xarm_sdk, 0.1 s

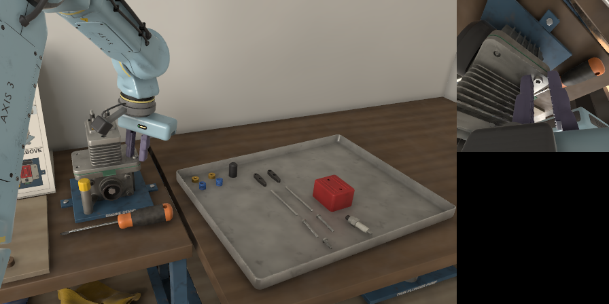R 546 -244 104, 4 14 -99, -61 -78 -14, 17. Base. Camera -201 -146 507, 81 -33 -48, -36 -93 3
arm.set_servo_cartesian([545.6, -244.1, 104.2, -172.1, 3.1, -37.7])
arm.set_gripper_position(198)
base.move(0.0, 0.0, 0.0)

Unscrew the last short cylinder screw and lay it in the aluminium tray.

arm.set_servo_cartesian([548.0, -245.6, 104.2, -173.9, 6.2, -61.3])
arm.set_gripper_position(192)
